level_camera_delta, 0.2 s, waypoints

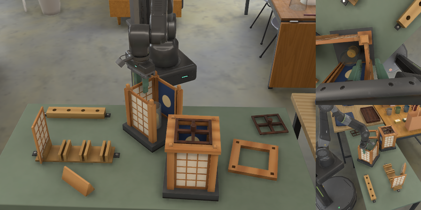R -76 834 1228, 0 100 0, -66 0 75, 32. Base. Camera 1013, -1 60 80, 100 2 0

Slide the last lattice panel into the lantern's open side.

R500493500 B500500500
